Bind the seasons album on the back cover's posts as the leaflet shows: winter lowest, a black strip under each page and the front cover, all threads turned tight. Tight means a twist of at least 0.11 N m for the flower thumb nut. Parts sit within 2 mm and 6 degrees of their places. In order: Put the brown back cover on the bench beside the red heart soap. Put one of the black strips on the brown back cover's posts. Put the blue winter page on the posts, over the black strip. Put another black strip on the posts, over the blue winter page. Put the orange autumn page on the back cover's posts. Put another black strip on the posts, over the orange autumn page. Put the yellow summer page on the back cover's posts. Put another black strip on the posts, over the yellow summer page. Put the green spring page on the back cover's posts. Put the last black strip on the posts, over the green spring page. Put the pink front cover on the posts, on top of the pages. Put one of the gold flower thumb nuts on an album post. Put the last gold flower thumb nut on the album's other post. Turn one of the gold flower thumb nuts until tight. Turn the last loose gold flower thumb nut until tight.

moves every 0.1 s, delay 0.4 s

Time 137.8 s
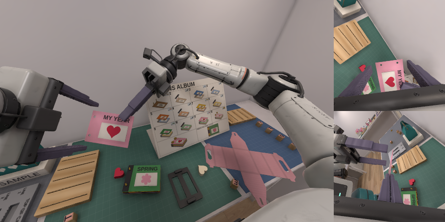C536 R466553316436552444501574568001e576537325 L445554310501574567515433573106e385497220 E474536

hold
hold
R500500500
L500499500
hold
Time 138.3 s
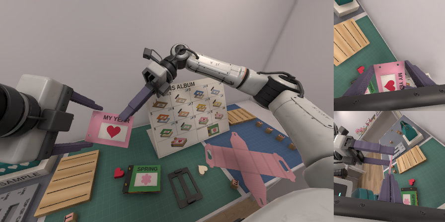C536 R466553316435552444501574568001e576537325 L445558313501574567516434573089e386497223 E474536

hold
R500500500500500500523
hold
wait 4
R503498502500500500476
R508494507 L499501499
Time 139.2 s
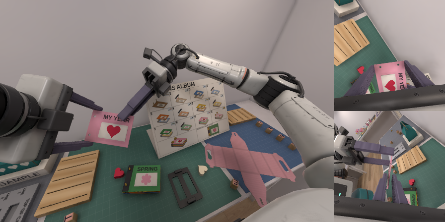C536 R466553316435552444501574568024e576537325 L445557313501574567516434573090e386496223 E474536

R520491513500503499518 L498502498
R536492516499507497500 L497504497
R548498515499511494500 L498505496499500500500
R555507511500516491500 L500507495497500500500
R558513508500519490500 L503509495496499500500
R559516508499519490500 L506510496495498500500
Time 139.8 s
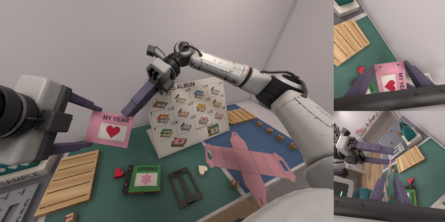C536 R470551319435553445503574568024e579536324 L445558313501574567516433573090e386497222 E474536

R560516508499519489500 L508512497493498500500
R560515508499519489500 L508513497492498499500
R560514507500519489500 L510514496492498499500
R560514507500519489500 L511515496491498499500
R560515508499519490500 L512516496490498499500
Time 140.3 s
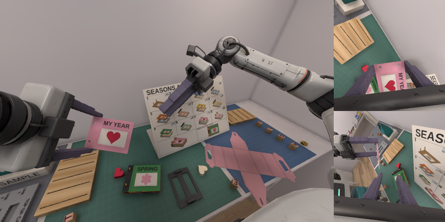C536 R500555325430562466534572561042e606536308 L446562311500578563515438577090e386497224 E474536

R561515507499518490500 L512517495490498499500e513498517
R562515507499518489500 L512517495490498499500
R562514507499519489500e512509465 L512516495490498499500e507500511
R561514507499519489500e509509467 L512517495490498499500e511504519
R562514507500519489500e507506469 L512517495490497499500e511505520
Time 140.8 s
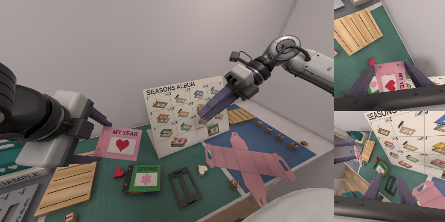C536 R533563329435575491566563541042e625538284 L451570309499587549511451587090e392496233 E474536

R563514507500519489500e505503471 L512517495490497499500
R563515506499520489500e503502475 L512517495490498499500
R563514506499520489500e502500478 L512516495490498499500
R563514506500519490500e501498480 L512517495490498499500
R563514506500519490500e501497481 L512517495491498499500
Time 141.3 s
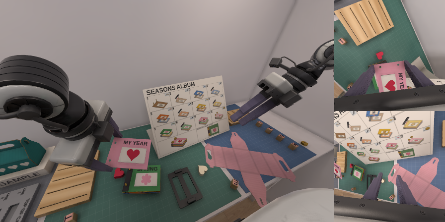C536 R567571333451586511587548512042e631542263 L458579306499595531506469595090e398497243 E474536

R563513506500519489500e500496487 L511516495491498499500
R563512505500520489500e500496489 L510516495492498499500
R563513505500520489500e500495492 L508517497494498500500
R564513504499519489500e501494496 L507519497495499500500
R564512504499519489500e501496499 L505517499496500499500
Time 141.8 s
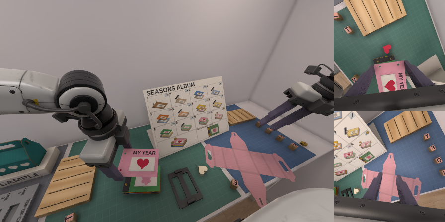C536 R602579336474594524593531478042e632542251 L464589303499599513501487599090e405502253 E474536

R564512504500520489500e500495501 L503515499498500499500
R563512504500520489500e500494504 L501514499
R558517504500518490500e500496507 L500511500
R550526504500515491500e500500508 L500508500
R534529503500510493500e500501506 L500506500
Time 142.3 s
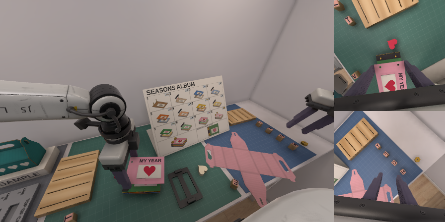C536 R637586338503596526582513445042e632540247 L469598301500600501499499600090e410508260 E474536

R515525502501505497500e500501502 L500504500
R503517502e500501499 L500502500
Re500501499 L500501500
hold
hold
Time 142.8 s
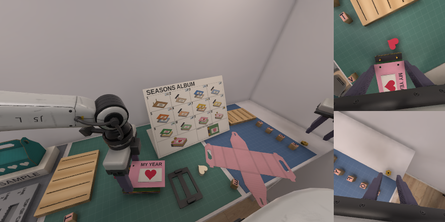C536 R665597338526594521563500422042e632538251 L469603301500600500499500600090e410511261 E474536

hold
R500500500
R500501501 L499500500
R501504504500501500500 L495501500499500500500
R502507507499502499500 L491503500
R503513507499502499500 L490504500499499501500
R503518506500502500500 L491505500
